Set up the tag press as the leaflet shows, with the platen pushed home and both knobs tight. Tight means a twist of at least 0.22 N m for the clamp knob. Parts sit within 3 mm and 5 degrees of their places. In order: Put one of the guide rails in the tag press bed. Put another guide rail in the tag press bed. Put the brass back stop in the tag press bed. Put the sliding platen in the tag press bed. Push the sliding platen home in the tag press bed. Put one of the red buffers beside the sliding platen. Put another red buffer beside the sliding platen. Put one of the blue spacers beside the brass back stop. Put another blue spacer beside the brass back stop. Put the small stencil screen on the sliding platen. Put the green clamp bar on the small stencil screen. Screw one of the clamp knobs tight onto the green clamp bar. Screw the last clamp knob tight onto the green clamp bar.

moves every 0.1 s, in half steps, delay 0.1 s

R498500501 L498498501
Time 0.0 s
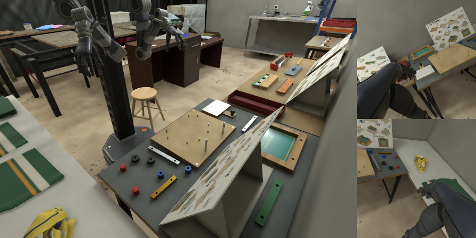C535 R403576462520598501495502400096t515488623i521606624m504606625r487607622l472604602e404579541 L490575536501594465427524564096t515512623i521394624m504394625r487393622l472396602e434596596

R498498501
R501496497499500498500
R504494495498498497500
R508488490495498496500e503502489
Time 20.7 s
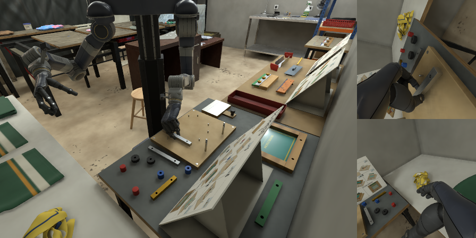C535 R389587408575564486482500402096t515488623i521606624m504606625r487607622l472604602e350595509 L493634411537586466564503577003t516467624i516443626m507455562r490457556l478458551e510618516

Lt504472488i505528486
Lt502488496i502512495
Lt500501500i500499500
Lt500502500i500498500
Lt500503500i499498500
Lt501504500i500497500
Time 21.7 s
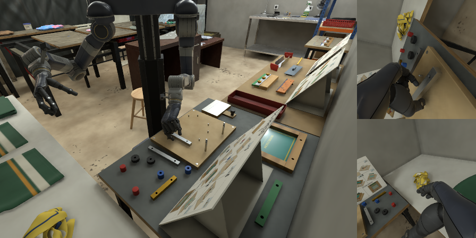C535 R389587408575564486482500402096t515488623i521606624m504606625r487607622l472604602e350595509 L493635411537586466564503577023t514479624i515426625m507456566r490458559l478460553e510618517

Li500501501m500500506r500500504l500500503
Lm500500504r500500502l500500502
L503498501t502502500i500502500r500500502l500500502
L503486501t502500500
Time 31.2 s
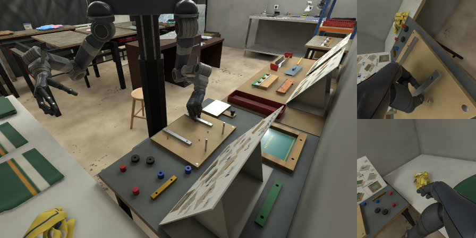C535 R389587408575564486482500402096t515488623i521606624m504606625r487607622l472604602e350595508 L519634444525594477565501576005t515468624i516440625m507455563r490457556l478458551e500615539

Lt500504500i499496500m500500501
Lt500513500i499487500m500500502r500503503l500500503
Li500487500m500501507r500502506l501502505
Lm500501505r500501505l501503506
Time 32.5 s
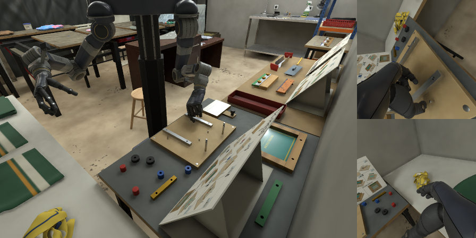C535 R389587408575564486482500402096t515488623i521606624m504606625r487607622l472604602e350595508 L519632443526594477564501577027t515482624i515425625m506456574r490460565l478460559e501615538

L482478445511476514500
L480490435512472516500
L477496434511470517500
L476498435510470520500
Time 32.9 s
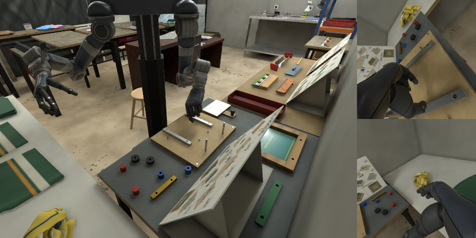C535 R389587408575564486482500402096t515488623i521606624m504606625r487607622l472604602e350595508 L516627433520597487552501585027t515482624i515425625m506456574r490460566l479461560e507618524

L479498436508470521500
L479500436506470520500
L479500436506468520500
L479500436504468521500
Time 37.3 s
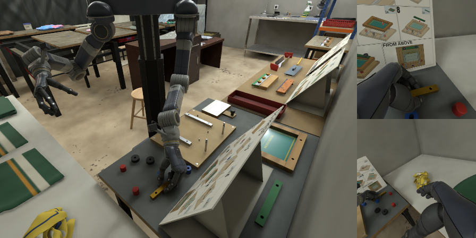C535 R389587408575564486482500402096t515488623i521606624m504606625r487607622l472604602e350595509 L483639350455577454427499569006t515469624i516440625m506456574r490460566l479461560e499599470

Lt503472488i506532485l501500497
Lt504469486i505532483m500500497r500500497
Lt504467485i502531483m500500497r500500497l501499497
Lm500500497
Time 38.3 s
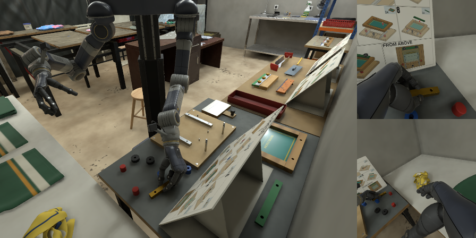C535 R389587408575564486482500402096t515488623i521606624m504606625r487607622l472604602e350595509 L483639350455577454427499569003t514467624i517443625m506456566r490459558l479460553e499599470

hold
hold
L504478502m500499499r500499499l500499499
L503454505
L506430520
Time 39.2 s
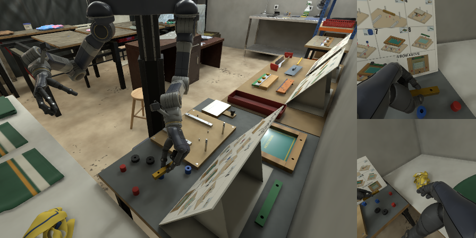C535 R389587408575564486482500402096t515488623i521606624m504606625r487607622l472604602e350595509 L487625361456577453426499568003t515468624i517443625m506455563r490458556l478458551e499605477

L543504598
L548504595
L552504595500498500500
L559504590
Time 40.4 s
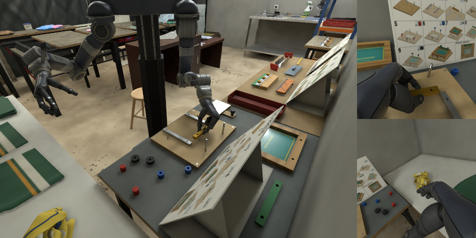C535 R389587408575564486482500402096t515488623i521606624m504606625r487607622l472604602e350595509 L523629411459577451424500565003t515467624i517443625m506455563r490457556l478458551e507618525

hold
L501498502
hold
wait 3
L498498501
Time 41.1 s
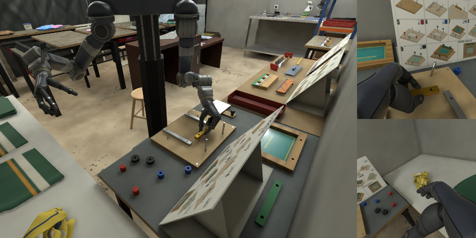C535 R389587408575564486482500402096t515488623i521606624m504606625r487607622l472604602e350595509 L524630412459577451424500565003t515467624i517443626m506455563r490457556l478458551e507617526

hold
hold
hold
L502500503498496501500
L504504502497492502500
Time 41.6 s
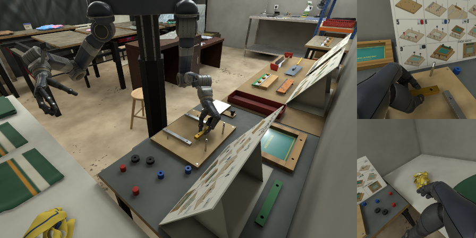C535 R389587408575564486482500402096t515488623i521606624m504606625r487607622l472604602e350595509 L524630412459577451424500565003t515467624i517443626m506455563r490457556l478458551e507617526

L502506503497492502500
L502508503498494501500
L502510503500496500500
L502512503
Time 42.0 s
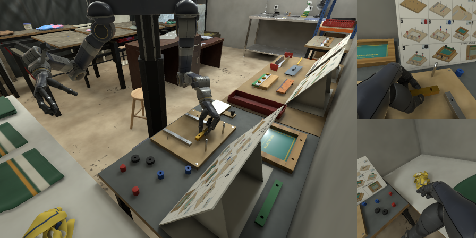C535 R389587408575564486482500402096t515488623i521606624m504606625r487607622l472604602e350595509 L524631412460576448421500561003t515467624i517443626m506455563r490457556l478458551e507617528

L504510502
L501510502
L501510502
L501508502
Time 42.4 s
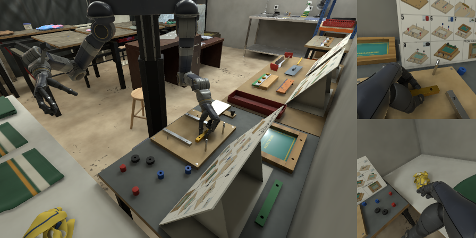C535 R389587408575564486482500402096t515488623i521606624m504606625r487607622l472604602e350595509 L525634412461576448420500560003t516467624i517443626m506455563r490457556l478458551e507617529

hold
hold
hold
Lt504482494i503518493
Lt500498500i500502500
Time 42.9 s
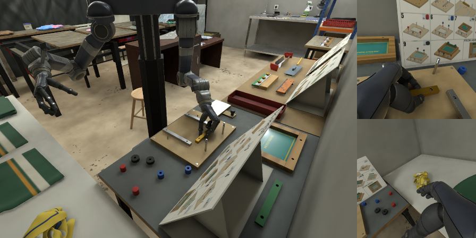C535 R389587408575564486482500402096t515488623i521606624m504606625r487607622l472604602e350595509 L525635412461576448420500560003t516467624i517443626m506455563r490457556l478458551e507617529

Lt500501500i499499500
Lt499502500i498498500
Lt500503499i499497499
L501500502t499506500i499492499m500500502r500501502l500501501
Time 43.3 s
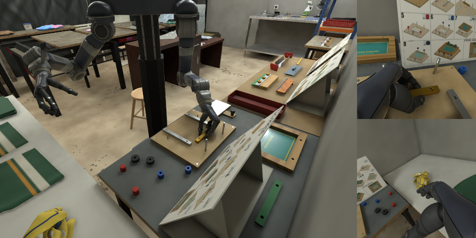C535 R389587408575564486482500402096t515488623i521606624m504606625r487607622l472604602e350595509 L525635412461576448420500560007t516470624i517441626m506455563r490457556l478458551e507617529

Lt499513500i499485499m500502504r500501504l500502504
Lt499514501m500501508r500502508l500501503
Lt498513500i499493500m500500506l501501505
Lm500500506r500500504
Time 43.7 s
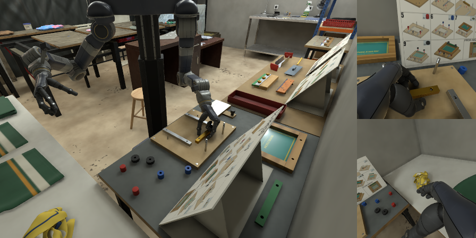C535 R389587408575564486482500402096t515488623i521606624m504606625r487607622l472604602e350595509 L525635412461576448420500560022t516479624i516428625m506456567r490459560l478460554e507617529

Lm500500504r500500502
Lt499496500i500502500r500500502l501501503
L501490502t500484498i501511498m500501500r500500501l500500501
L501470502t502472495i503521495m500500497r500500498l500500499
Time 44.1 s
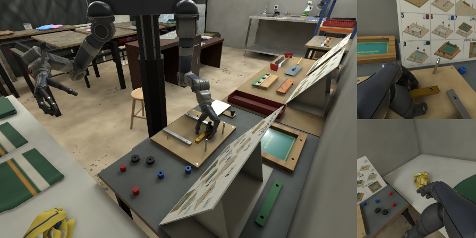C535 R389587408575564486482500402096t515488623i521606624m504606625r487607622l472604602e350595509 L525635412461576448420500560029t515486624i515427625m506456573r490460564l479461557e507617529

L505452511t503467491i504527491l501500497
L516444533t500507502i499491502m500500502r500500501l500500502
L521448546m500500502l500500502
L518464543m500500503l500500503
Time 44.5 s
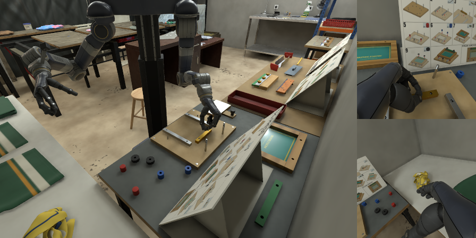C535 R389587408575564486482500402096t515488623i521606624m504606625r487607622l472604602e350595509 L526626415461576448420500560000t517459620i518446621m506456571r490460563l479461556e507617529

L512482530r500500501
L506494513
L502498503
hold
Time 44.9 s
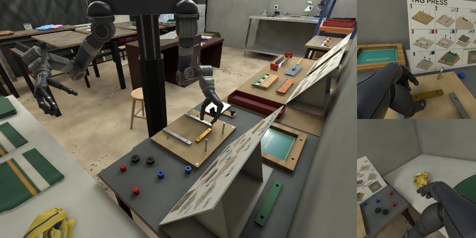C535 R389587408575564486482500402096t515488623i521606624m504606625r487607622l472604602e350595509 L529621421461576448420500560021t515478624i516428625m506456574r490460566l479461559e506617532

hold
Lt500501500i499497500m500500501
Lt499513501i500483499m499498507r500500503l500500501
Lt499532499i500466495m498477533r499493526l501500514
Lt499546490i503453486m496439540r496459548l498484538
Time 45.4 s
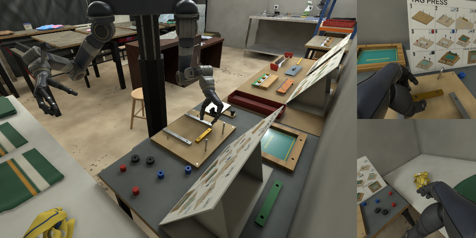C535 R389587408575564486482500402096t515488623i521606624m504606625r487607622l472604602e350595509 L529621421461576448420500560026t515481625i515423625m506456576r490460566l479461560e506617532

Lt499542484i506459483m499424527r494426541l493443541
Lt499528484i503476487m500433502r497419513l489417511
Lt500514488i503490492r502451495l492431488
Lt501505494i501497497r502478491l498468483
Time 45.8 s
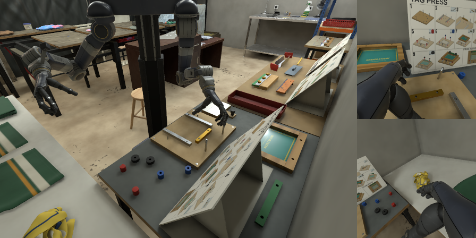C535 R389587408575564486482500402096t515488623i521606624m504606625r487607622l472604602e350595509 L529621421461576448420500560096t514531612i520373610m504383614r484397617l472411605e506617532

Lr502480491l501491492
L510486496t501494506i501507507m500505504r503487497l502501502
L510464496t501490508i501510508r503489498l502503503
L513450499498508497500t500492507i500505504m500505504l502504504
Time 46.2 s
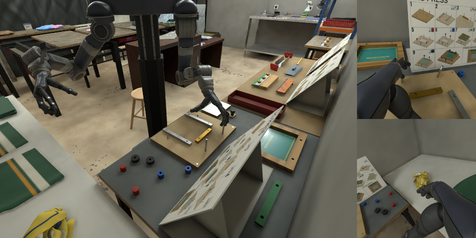C535 R389587408575564486482500402096t515488623i521606624m504606625r487607622l472604602e350595508 L527621422460576448420498559096t515535607i521372608m504371609r484389615l470378587e506617532

L516450507501522494500t500497502i500504503m500505504l501503503
L515468517503534493500t500499501m500505504
L511486521503538493500i500500501m500501501
L512500523505538492500t500497502i500502501m500501500
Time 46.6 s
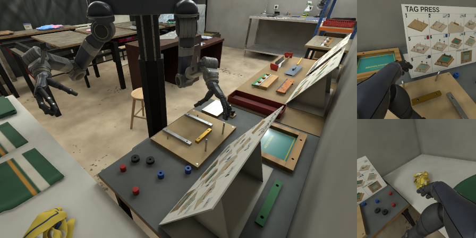C535 R389587408575564486482500402096t515488623i521606624m504606625r487607622l472604602e350595508 L530612423456578455428500570096t515527614i521379614m504378615r487379613l471382591e506618523

L512504523506538494500t499500500i500501501m500501501
L512506523506538494500t500497501i500504502m500502501
L514506522503536493500t500501499i500500501m500501501
L514506522502536492500i500499500
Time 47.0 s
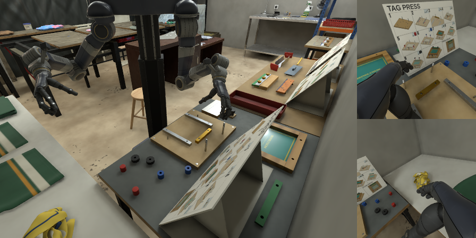C535 R389587408575564486482500402096t515488623i521606624m504606625r487607622l472604602e350595509 L532613428449581471451500587096t515526615i521381616m504379616r487379613l471383592e507618515

L511504521502538492500
L511504521503538493500i500500499
L511504521502536492500
L511506521502536492500
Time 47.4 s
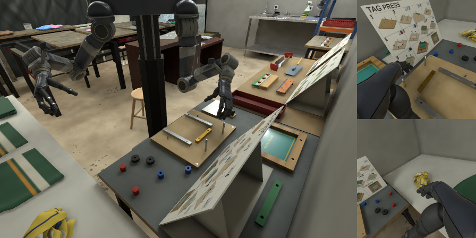C535 R389587408575564486482500402096t515488623i521606624m504606625r487607622l472604602e350595509 L534614433448584487477500597096t515526615i521380616m504380616r487379613l471383592e510617507

L509506522502536492500
L509504522502536492500
L511504521499536491500
L511504521497536492500e542496502
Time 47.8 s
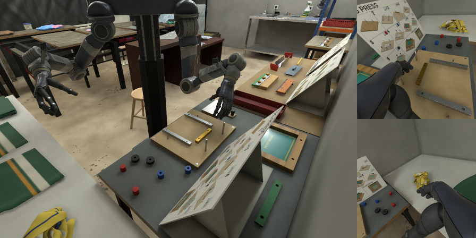C535 R389587408575564486482500402096t515488623i521606624m504606625r487607622l472604602e350595509 L536616438452588502504500600096t515526614i521380615m504380616r487379613l471383592e514615500

L508504521497534492500e559498529
L509506522500532493500e561496537
L509506522499534494500e562492535
L509506522496536493500e561490533
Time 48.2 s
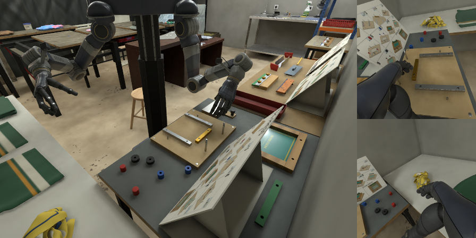C535 R389587408575564486482500402096t515488623i521606624m504606625r487607622l472604602e350595509 L539617443460591513530500595096t515526614i521380615m504380616r487379613l471383592e525614504

L508506524496536493500e556486533
L509506525496536493500e554482530
L509506525496536493500e550482528
L509504525496536493500e548480524
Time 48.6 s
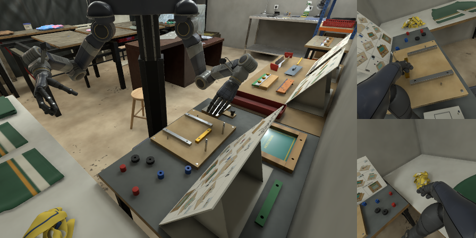C535 R389587408575564486482500402096t515488623i521606624m504606625r487607622l472604602e350595509 L541619448469593520555500583096t515526614i521380615m504380616r487379613l471383592e537612511

L508504524496536493500e546478521
L508506524495536496500e543476520
L509506525493536497500e542476521
L509504525492536495500e539474521
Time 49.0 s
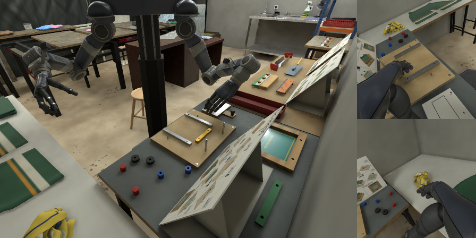C535 R389587408575564486482500402096t515488623i521606624m504606625r487607622l472604602e350595509 L543620453480595524576500565096t515526614i521380615m504380616r487379613l471383592e547607516

L509504525492536495500e537474517
L509506525493536497500e534474517
L509506525493536497500e533474515
L509504525493538497500e531472516
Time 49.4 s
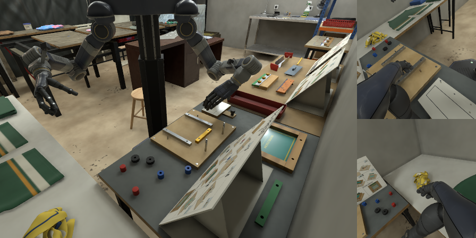C535 R389587408575564486482500402096t515488623i521606624m504606625r487607622l472604602e350595509 L545622459489597523591500542096t515526614i521380615m504380616r487379613l471383592e555602521

L509504525492538498500e530472514
L509506525492536498500e528472515
L509506525493536500500e526472515
L509504525493536500500e526470515
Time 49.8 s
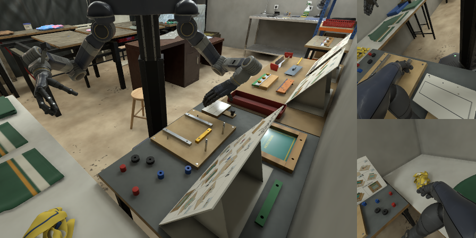C535 R389587408575564486482500402096t515488623i521606624m504606625r487607622l472604602e350595509 L548623464497598519599500515096t515526614i521380615m504380616r487379613l471383592e561596525

L510504527491536501500e529464517
L510506527491536501500e533456519
L510506527493536500500e534450517
L510504527494536501500e535446514
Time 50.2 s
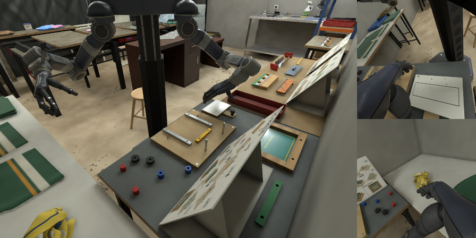C535 R389587408575564486482500402096t515488623i521606624m504606625r487607622l472604602e350595509 L550624469502599513599500487096t515526614i521380615m504380616r487379613l471383592e568588529

L509504525493536504500e532446513
L509506525490536504500e530444510
L510506527492536503500e527442509
L510504527493536504500e524444504
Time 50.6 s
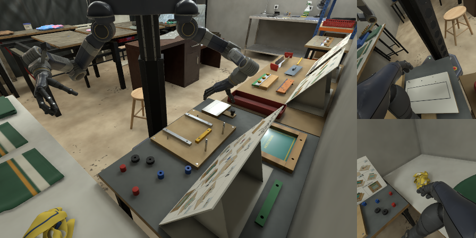C535 R389587408575564486482500402096t515488623i521606624m504606625r487607622l472604602e350595509 L552626474503600506592500460096t515526614i521380615m504380616r487379613l471383592e575576532

L511504526494536506500e520448502
L509508522494532506500e515456498
L505516516497522502500e511466495
L504522510498512501500e509474492
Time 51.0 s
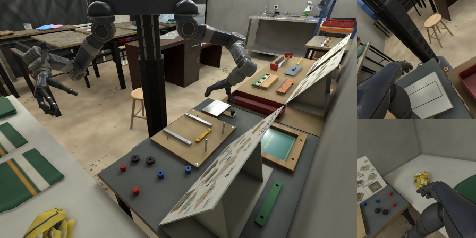C535 R389587408575564486482500402096t515488623i521606624m504606625r487607622l472604602e350595509 L554627479500600501578500437096t515526614i521380615m504380616r487379613l471383592e579565532

hold
L499504503
hold
hold
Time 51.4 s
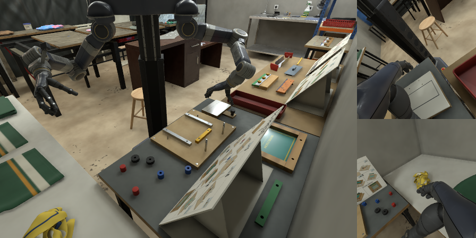C535 R389587408575564486482500402096t515488623i521606624m504606625r487607622l472604602e350595509 L555630480500600500574500433096t515526614i521380615m504380616r487379613l471383592e580561531

L501508502t500497502i500504503m500505503r500505503l500504503e502494496
L501518502t500495503e502496492
L500524500i500504503m500504503r500504503l500503503e503496489
L498526501i500504503m500504503r500503503l500503503e503496489
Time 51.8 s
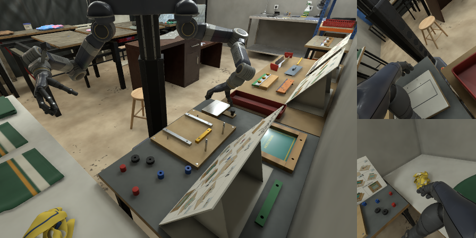C535 R389587408575564486482500402096t515488623i521606624m504606625r487607622l472604602e350595509 L555633480500600500575500434096t515523616i521384618m504384619r487383615l471386595e580561531

L499524503i500504503m500504503r500503503l500504504e502500492
L501520502t500499501i500505503m500504503r500505503l501505504
Lt500498502i500506504m500505503r500506503l500504503
L499502503t500497502i500506503m500505503r500506503l500506504
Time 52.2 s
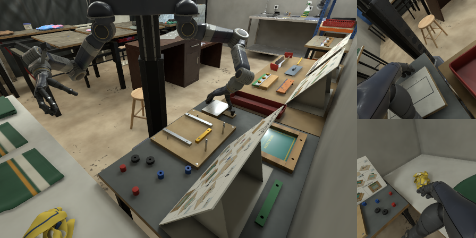C535 R389587408575564486482500402096t515488623i521606624m504606625r487607622l472604602e350595508 L555638480500600500575500433096t515521618i521389621m504388622r487387619l472390599e581561529

Lt500497502i500506503m500505502r500505503l500507505
Lt500494503i500506502m500505501r500505501
Lt500495503m500505501r500505501
Lt500495503i500499500r500505500l500504502
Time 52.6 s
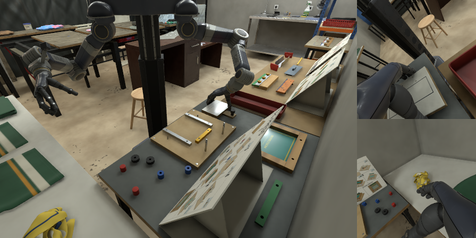C535 R389587408575564486482500402096t515488623i521606624m504606625r487607622l472604602e350595508 L555638480500600500575500433096t515516621i521395624m504395625r487394622l472399604e580561529

Lt500494502i500497499m500506500r500505500l500504502
Lt500495502r500505500l500505502
Lm499500500r500501500l500502501
Lt500482504i500506502m500501501r500502500l500496498
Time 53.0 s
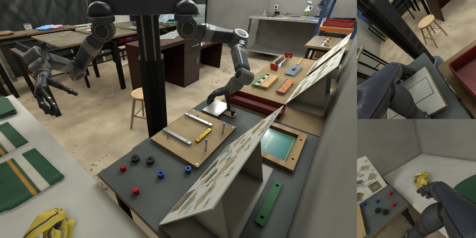C535 R389587408575564486482500402096t515488623i521606624m504606625r487607622l472604602e350595508 L555638480500600500575500433096t515513623i521393624m504399625r487399621l473406607e580561529

Lt501469505i500512504m500505501r500503501
Lt501461503i500517504m500510501r500506501
Lt500464502m500512500r501508501
hold
hold
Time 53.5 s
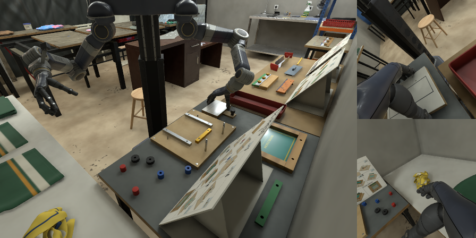C535 R389587408575564486482500402096t515488623i521606624m504606625r487607622l472604602e350595508 L555638480500600500575500433096t515508624i521396625m504397625r487398621l473403606e580561529

hold
L498478501
L497456499500496500500
L493450493500486500500
L484458486500474500500
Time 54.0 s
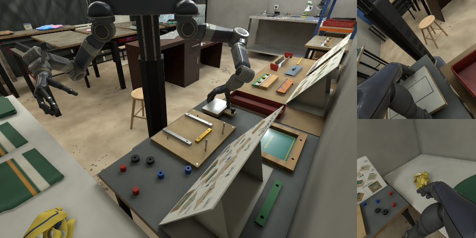C535 R389587408575564486482500402096t515488623i521606624m504606625r487607622l472604602e350595508 L555634480500600500575500434096t516508624i521396625m504397625r487398621l473402606e581559530

L480474479500466500500t498466502m501512501e498500508
L478490476498462501500e496506509
L478498476498462501500e496510512
L479498478498462501500e495512510
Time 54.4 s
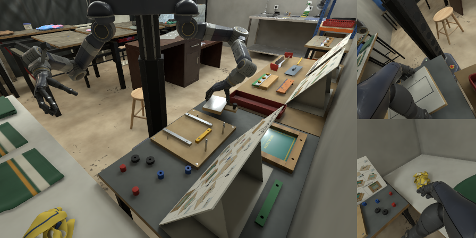C535 R389587408575564486482500402096t515488623i521606624m504606625r487607622l472604602e350595509 L551628475500600501589500454096t516508624i521396625m504397625r487398621l473402606e580559532

L477496479500464500500
L477496479499464498500
L479498478497462499500
L478498476498462501500
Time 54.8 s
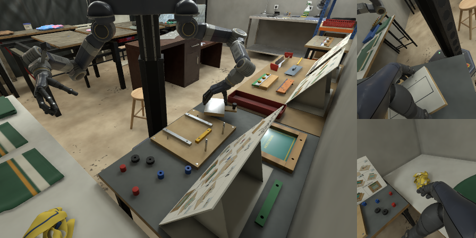C535 R389587408575564486482500402096t515488623i521606624m504606625r487607622l472604602e350595509 L546628470500600501598500480096t516508624i521396625m504397625r488398621l473402606e579562534

L478496476498462501500t497466502i499515503r501509502e494508513
L479496478500464500500
L477498479500464500500
L477498479497462499500r501508501
